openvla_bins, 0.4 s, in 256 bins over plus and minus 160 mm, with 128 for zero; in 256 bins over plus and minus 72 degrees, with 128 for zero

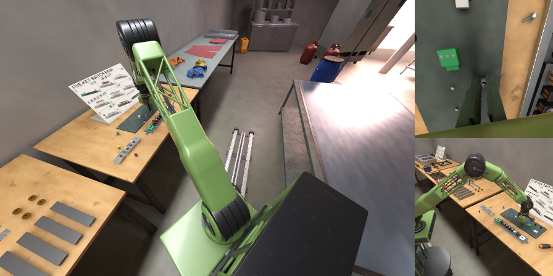R -444 -211 1104, 0 68 74, 100 4 -3, 11. Base. Camera 676, 0 -68 -74

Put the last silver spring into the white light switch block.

134 124 122 128 129 129 20 128 128 128
